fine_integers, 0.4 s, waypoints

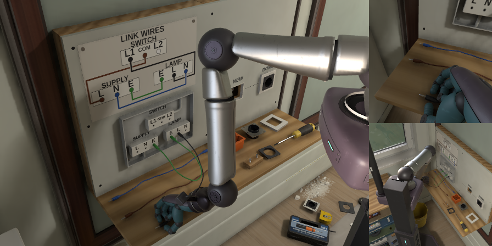R 530 54 -3, 36 34 -87, 68 -73 0, 8, tips 17 30 106, 18 64 108, 6 43 75, -10 40 66, -21 39 60. Base. Camera 381 665 802, 11 -81 -57, -99 -14 0
52985,5403,-301,-26679,-10503,-7099,832,1749,3025,10629,1817,6395,10789,574,4319,7465,-972,4045,6587,-2140,3903,5959,0,0,0

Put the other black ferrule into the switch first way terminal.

52982,5419,-528,-26685,-10495,-7091,151,1783,3529,10592,1827,5886,10763,618,4319,7416,-976,4045,6586,-2078,3909,5909,10,-13,0
